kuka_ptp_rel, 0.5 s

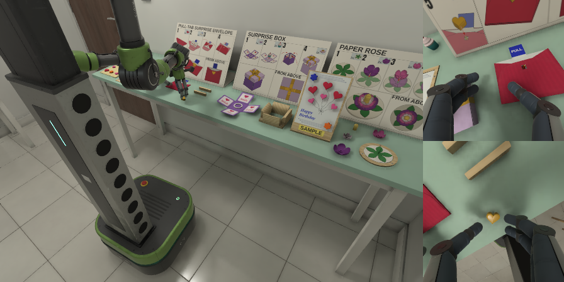R joints -15 -12 98 28 -58 131, 405 -95 840, -2 -3 -100, -57 -82 4, 37, tips 0 -28 145, 12 26 146, -12 27 147. L joints -14 -10 85 39 -49 42, 510 83 832, 74 -1 -68, -32 -89 -33, 50, tips 0 34 145, 12 -33 147, -12 -33 146. Torso joints 762. Base. Camera -461 -794 1446, 64 40 -65, 48 -87 -7

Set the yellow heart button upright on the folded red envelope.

R: PTP_REL {A1 3.15, A2 5.04, A3 -7.15, A4 8.46, A5 -18.25, A6 -32.47}
R: GRIP(37.1)
L: GRIP(52.4)
L: SET_thumb({thumb_x 0.0, thumb_y 1.3, thumb_z -0.8})
